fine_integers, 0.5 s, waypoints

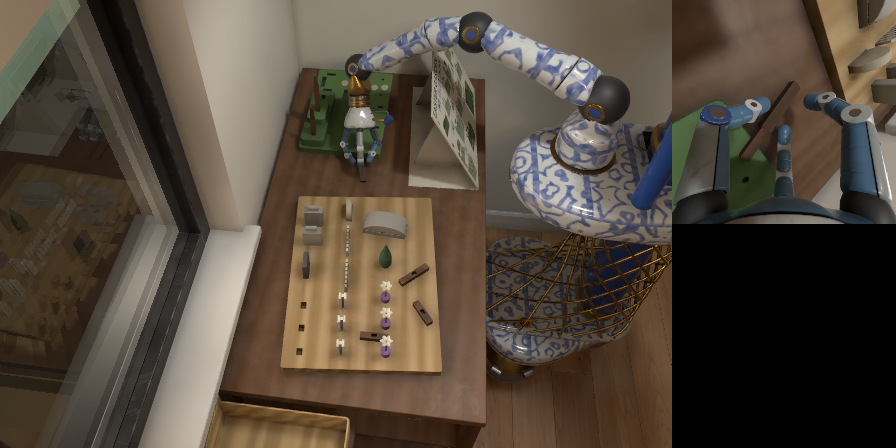R 628 -27 39, -9 56 -82, 82 51 27, 41, tips 0 -26 146, 29 17 146, -23 13 147. Base. Camera 490 1153 1299, 11 -60 -79, -99 -14 -4
62804,-2662,3938,-12169,-24178,-6920,4149,0,-2646,14644,2906,1707,14641,-2257,1306,14666,0,0,0

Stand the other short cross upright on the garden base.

62735,-2615,2364,-12149,-24108,-6990,4076,0,-2655,14642,2913,1722,14639,-2287,1316,14676,-5,28,2
